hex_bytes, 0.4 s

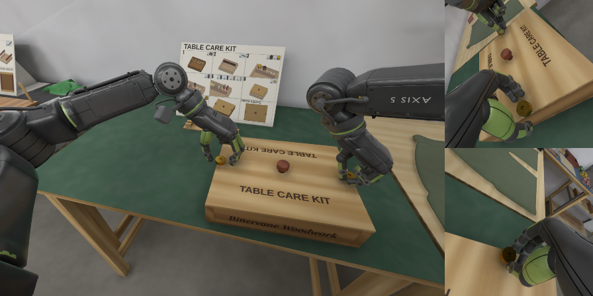R 296 328 296, 1 100 -1, 90 -1 -43, 6, tips 18 31 124, 23 61 126, 5 43 119, -10 43 56, -22 41 51. L -3 331 371, 2 100 0, -99 2 14, 42, tips 16 -18 125, 24 -77 125, 6 -75 125, -10 -41 66, -21 -40 59. Base. Camera 416, 0 63 78, 100 0 0

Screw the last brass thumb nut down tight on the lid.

800800800800800800DD178F66A89C82194987880084280E8008008008008008008007FC7FF8008008009AA800800800800800800800800800800800800800800800800800800
